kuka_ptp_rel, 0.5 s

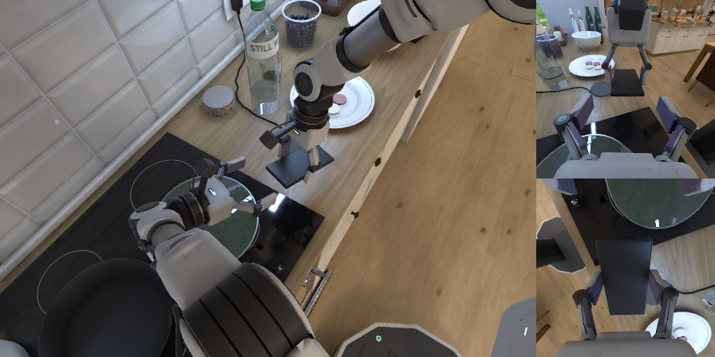R joints 139 -1 102 22 -35 -90, 573 -199 138, 6 20 -98, 95 -30 0, 71. L joints 109 -17 58 80 -87 -131, 607 -111 172, -33 -91 -26, -94 34 0, 96. Torso joints 703. Camera 373 155 729, 33 -42 -85, -83 -55 -5

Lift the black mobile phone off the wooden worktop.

R: PTP_REL {A1 0.96, A2 -5.50, A3 -4.11, A4 5.63, A5 -4.76, A6 2.46}
R: GRIP(61.7)
L: PTP_REL {A1 -0.03, A2 -0.03, A3 -0.07, A4 0.00, A5 0.02, A6 0.05}
